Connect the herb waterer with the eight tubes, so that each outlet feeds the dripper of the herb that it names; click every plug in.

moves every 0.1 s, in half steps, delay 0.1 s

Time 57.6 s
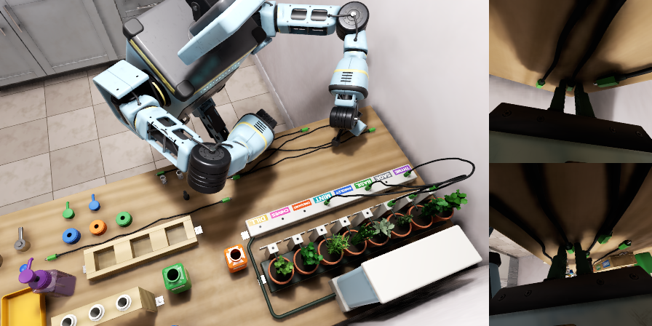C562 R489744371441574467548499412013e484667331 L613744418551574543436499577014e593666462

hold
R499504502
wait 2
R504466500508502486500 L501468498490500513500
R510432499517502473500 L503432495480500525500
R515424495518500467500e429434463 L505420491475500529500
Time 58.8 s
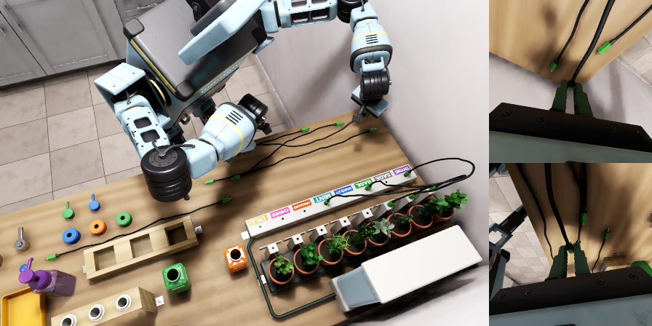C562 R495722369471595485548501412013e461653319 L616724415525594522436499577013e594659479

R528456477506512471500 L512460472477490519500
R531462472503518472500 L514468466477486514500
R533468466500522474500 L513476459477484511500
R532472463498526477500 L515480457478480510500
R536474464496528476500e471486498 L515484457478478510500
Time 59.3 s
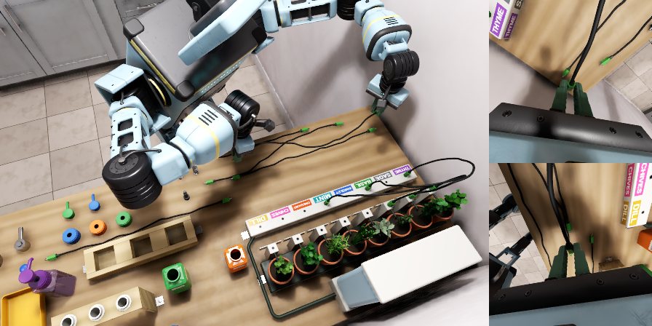C562 R503710361498600491532492406013e444650315 L619713405507600499427505568013e594659479

R541474464495528474500 L514486455476478509500
R549478469497528475500 L511490455477478507500
R562482475496528476500 L507496455476478509500e501506494
R579488483496526476500 L506506452475478510500e501510498
R592492488494526475500 L503512453473476509500e505514496
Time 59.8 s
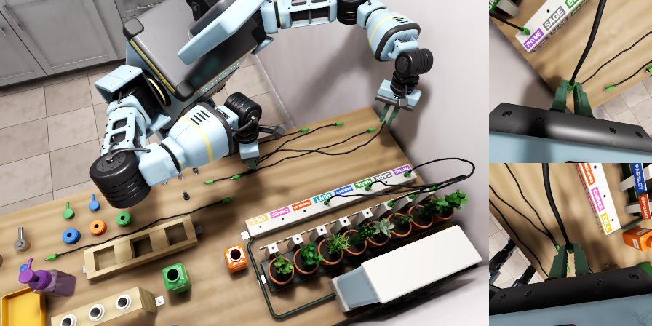C562 R517703352518597485503484401013e445647316 L622710393501598478413511549013e594661477

R600496494497526475500 L502518452473476509500
R606498495497528475500 L499518452473476509500
R608500496495528474500 L497520451473476509500
R610500497494526475500e570496536 L499518452473476509500
R609500494496526476500 L499518452475476510500
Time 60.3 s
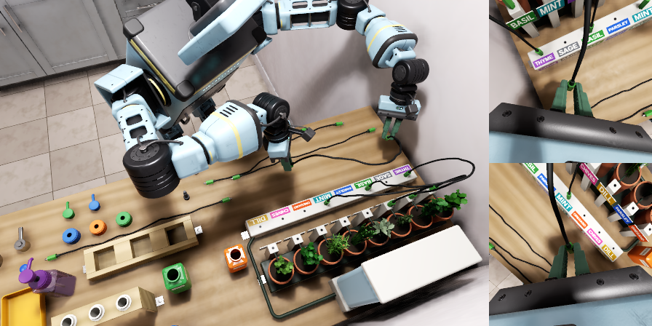C562 R545703350535590475474483405013e463647323 L622715379500589455404512525013e595668477

R607498491497526475500 L501518453475476510500
R600502482497526475500 L502518454476478509500
R594506469496526476500e556518535 L502518454479480508500
R589510454495524478500e549524530 L502518454482484506500
R584512439495522478500e545530526 L506518456483486504500
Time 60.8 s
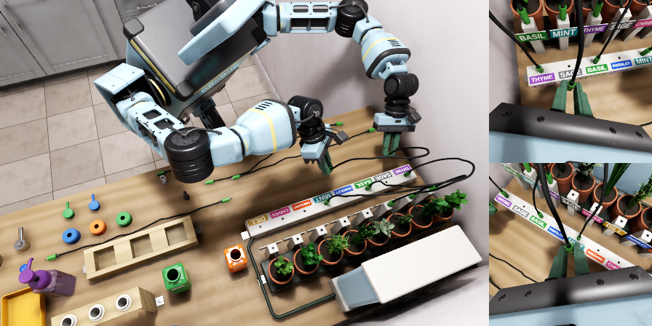C562 R573703345546580461448489415013e479651332 L622720367503577437400506502013e596673474

R579516429496522479500e539536521 L506518459485488505500
R575518420496522479500e536538522 L508516460486488503500
R574522418496522479500e540546527 L505520461488488504500
R568518424495520481500e543546533 L506514464488490504500
R540512454496512488500 L503510476493494503500
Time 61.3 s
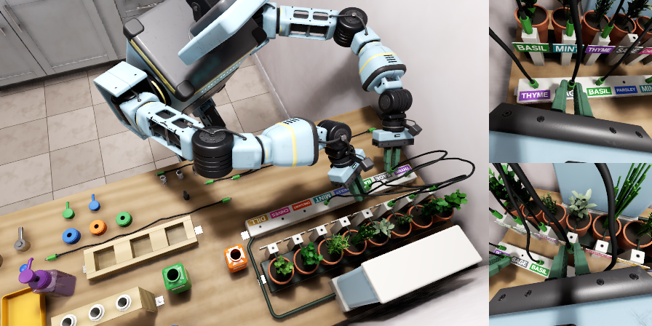C562 R594708324550570449430498429013e491662340 L623725355508569428401501490013e595678467

R514504485499504494500
hold
hold
hold
hold
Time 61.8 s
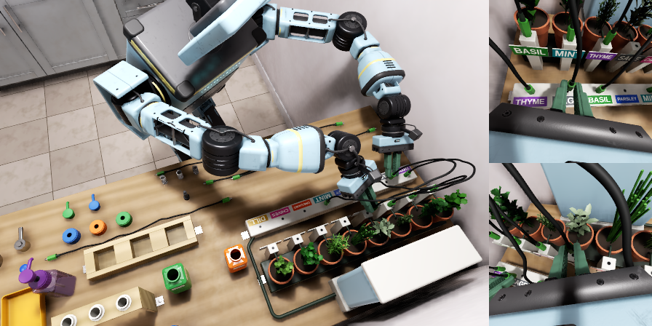C562 R597708321551567446428500431013e492664341 L624726353509568427401500488013e595679466

L502500501
R502502501
hold
hold
hold
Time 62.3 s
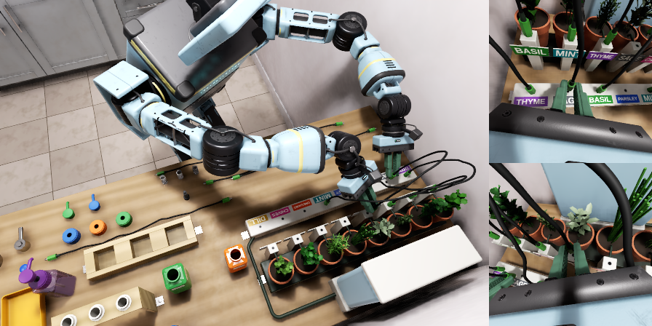C562 R597709321551567446428500431013e492664341 L624726354509568427401500488013e595679466

R500512500 L500512500
R497524501502500501500 L500524500e499506497
R499526502 L499526497e499506494
R500520500 L499520497e500506493
R500518500 L500520500
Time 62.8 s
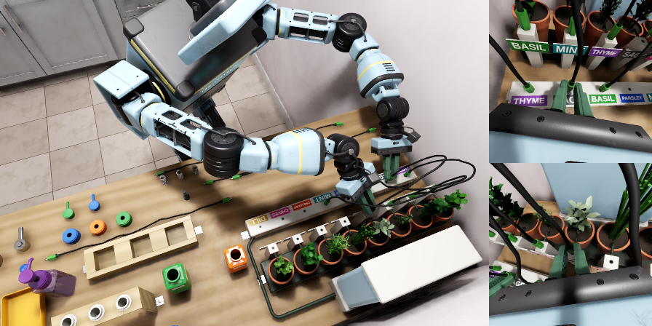C562 R597713321551568447428500431013e492666341 L624730353509568427401500488013e595680465

R500518500 L501520503
R500530500501500503500 L502532501503500499500
R500542500502500504500 L500550500506500501500
R500556500506500506500 L502568501511500502500
R501568498508500510500 L502582501
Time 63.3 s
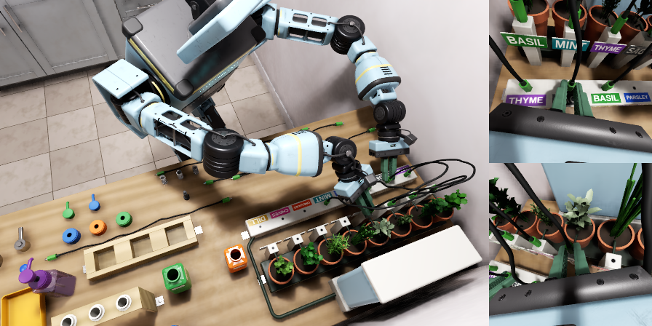C562 R597715321552565445428501431013e493668341 L624734353510566426401501488013e595683465

R501568498 L502580501514502504500
R501558498 L502576501
R511512490502500501500 L510512492502500501500
hold
R511512490
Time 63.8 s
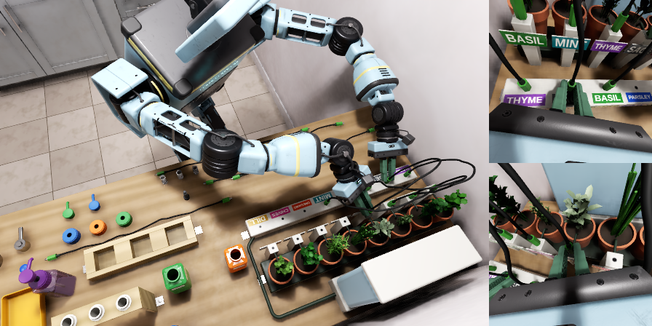C562 R597716321553564445428501431013e492669340 L624734353509564424401501488013e595685466

hold
hold
hold
hold
hold
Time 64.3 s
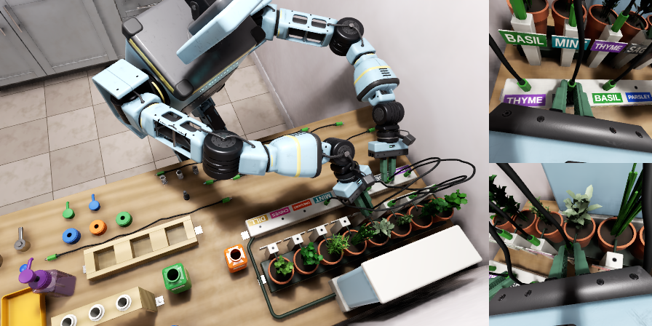C562 R597716321553565445428500431013e492669340 L624734353509565424401501489013e595685466

hold
hold
hold
R511510490502500501500 L510512492503498499500
L510510492504498500500
R511508490502500504500 L511510493506498501500
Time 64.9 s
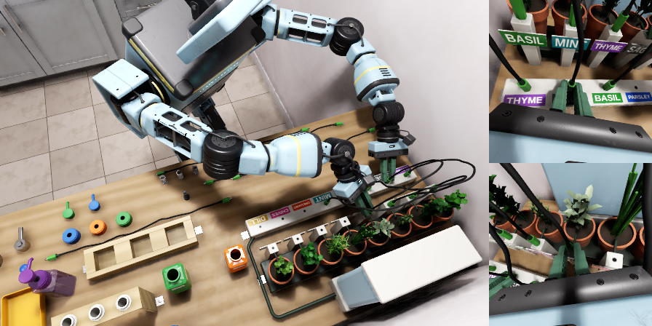C562 R597716321552566446427500431013e493669340 L624734353509566425401501488013e595684465

R511508490502500504500 L511508493
L511508493503500499500
R510508492
L511508493501498498500
hold
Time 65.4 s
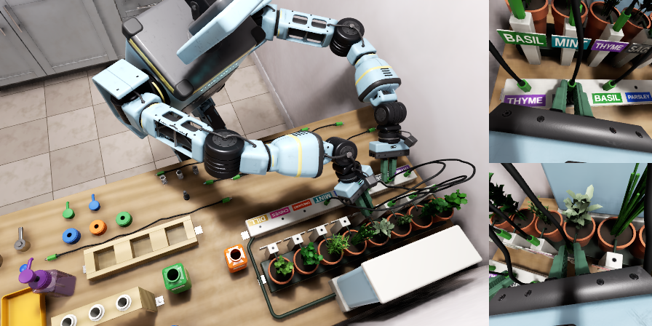C562 R597716321551567446427500431013e493669341 L624734353508568427401500489013e595684464

hold
hold
hold
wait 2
R510508492500500500510 L511508493501498498510
hold
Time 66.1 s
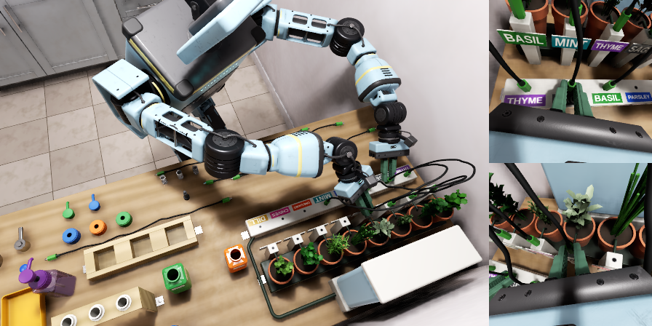C562 R597716321550568446427500431013e493669341 L624734353508568427401500489013e595684464

hold
hold
R485494512 L500490519
R460474541e472458473 L495472551e510470556
R439462566501498503500 L491458567503502499500
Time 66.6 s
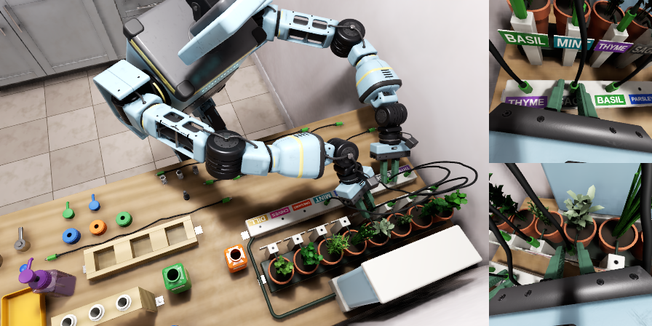C562 R596716322550568446427500431023e491666339 L625733355509568427401501488023e596681469

R428470575500496507500 L489458559505504496500
R427484577501494510500e468458480 L492470544508506495500
R428486575503494511500e471458487 L494472536509506496500
R426488574503494511500e475460491 L492472535509506496500
R427492570503492514500e478468494 L490476539512508496500
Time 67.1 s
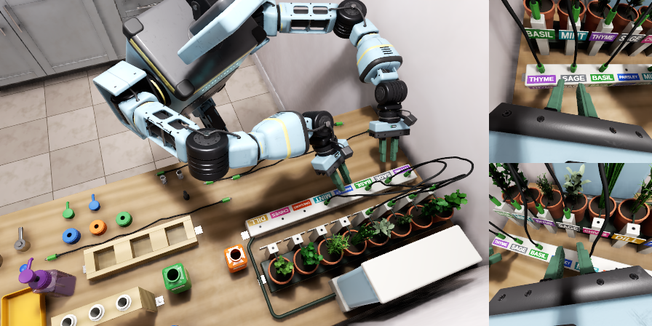C562 R577709343549571450431496428023e482654334 L623723369509572431400505492023e596674481

R429494558504490517500e479476492 L487482537514510492500
R432502542504488521500e479482489 L485492533517512492500
R434506527503486525500e476486485 L483496532522514490500
R434512516506484529500e475492483 L480504532526516488500
R436514508506482532500e474494482 L477508530527518486500
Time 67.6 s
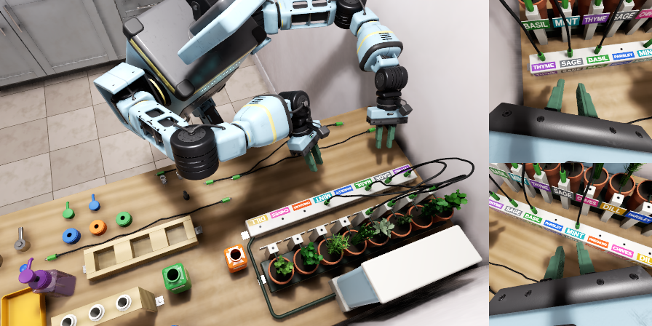C562 R558709355540581457441486420023e476649330 L619720379508582443401513505023e596669485

R437516503506482532500 L477508530527518486500
R437516503506482532500 L477510530527518486500
R439516504506480532500 L478508529528518485500
R437516503504480531500 L477508530530518486500
R437516503504482531500 L478506531530518486500e495474490
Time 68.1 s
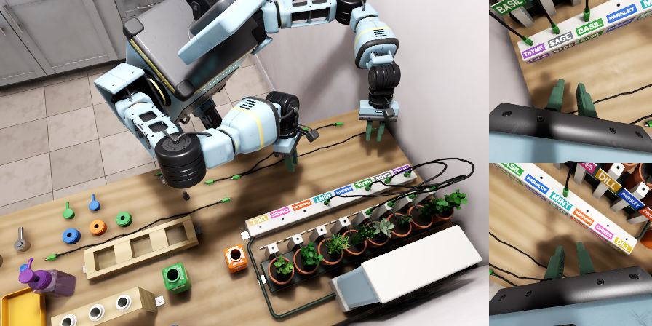C562 R543713356523591466460477411023e470650326 L613722386512592462406522524023e595665483

R437514503506482532500 L477508533529518487500
R437514503506482532500 L478506531527518486500
R435514502504482531500e485500491 L478506531527518486500
R435514502504482531500 L478506531527518486500
R437512503504482531500 L480506532528516485500
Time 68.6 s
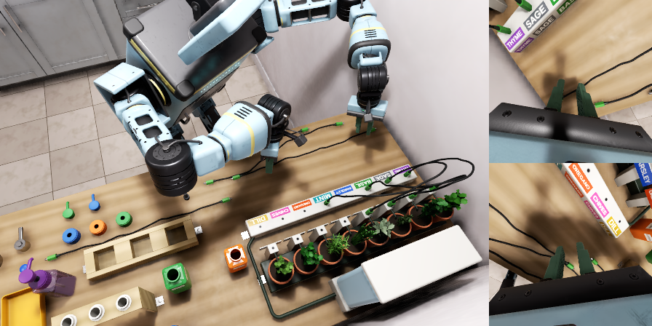C562 R523718357498596473486473405023e465651322 L607724396521597486416525549023e594659480

R437512503506482532500 L479506530530516486500
R436512501506480532500 L479504530529518487500
R434512500504480531500 L479504530527518486500e492478479
R436512501504482531500 L481502531527518486500
R438510502504482531500 L478502531527518486500
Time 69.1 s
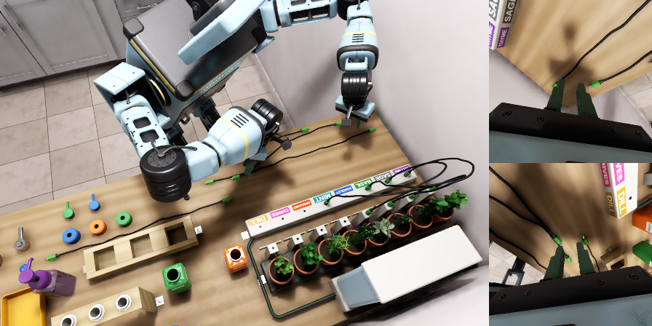C562 R506721358475594476512478403023e462654320 L601725405534594507430521568023e592654475

R438510502504482531500e498506496 L479504530527518486500
R436510501506482532500e498490503 L479504530530518486500
R439514500506482532500e503488507 L480508528529518487500
R445522501504482531500e512496507 L482514526527518486500
R458542503504482531500e531506514 L487536520527518486500
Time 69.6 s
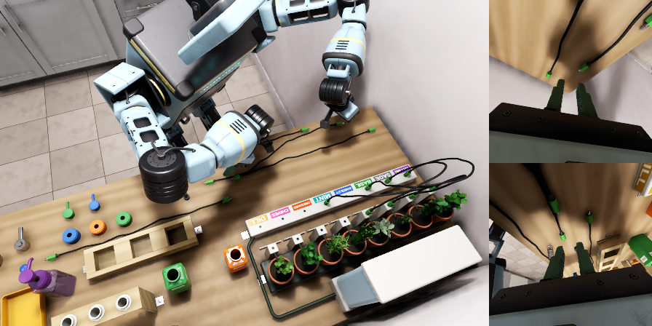C562 R489724358453584474533490406023e463653320 L596726413549584523445509583023e590652468

R480570502504482531500e552532518 L493570512527516486500
R494568501504486524500e551542517 L497570505521512489500
R500536500503492511500e525524509 L500536500510506495500
Re503506499
hold
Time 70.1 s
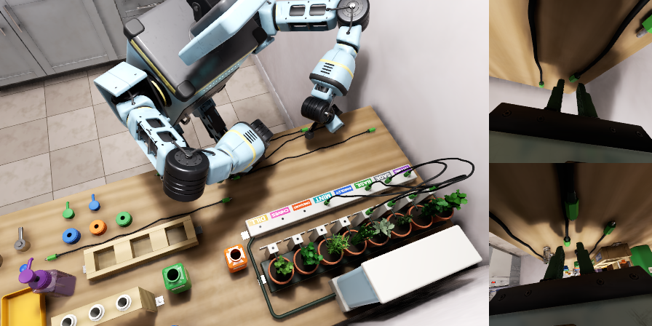C562 R484737358440574470546501411023e472659323 L595738415560574531455498589023e589657458

hold
hold
hold
R500498500
hold
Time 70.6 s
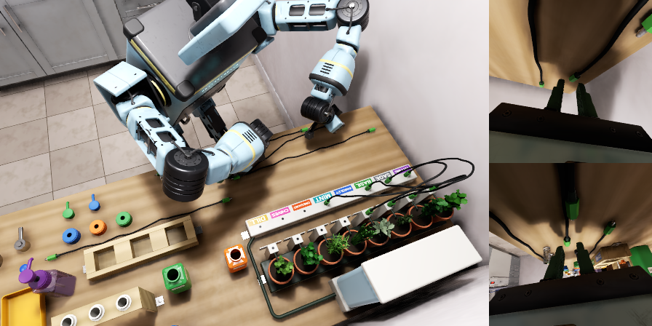C562 R484737358441575470546500411023e471659323 L595738415559574531455498589023e589657458

L501500498
hold
hold
R486506496500512500500 L503504507500514500500
R473514495500524500500 L509510512500528500500
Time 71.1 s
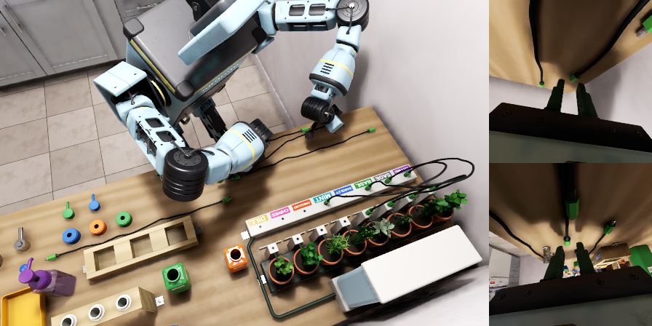C562 R484737358440575470545500411023e470660322 L595738415560574530456499590023e590657459

R471516494500526500500 L512512515500532500500e513508543
R477516495498524499500 L510512513500530500500e515520544
R487520499500516500500 L507518511502522501500e512522531
R494522499 L504524505500512500500
R498518499 L500522500
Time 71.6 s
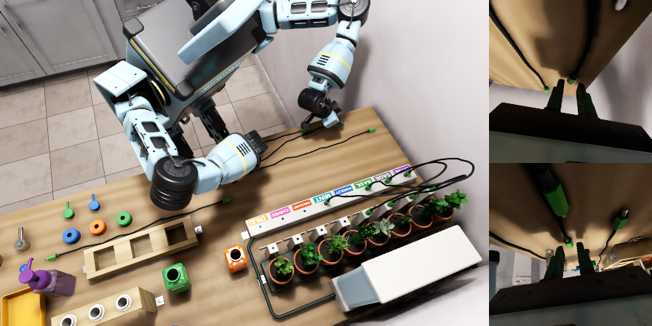C562 R478742357436575482526500404023e465663318 L597742419565575515480498598023e593661468

R500510500 L500514500e505520503
R500506500
hold
R500504500500500500500
R500504500500500500477 L500504500502500501477
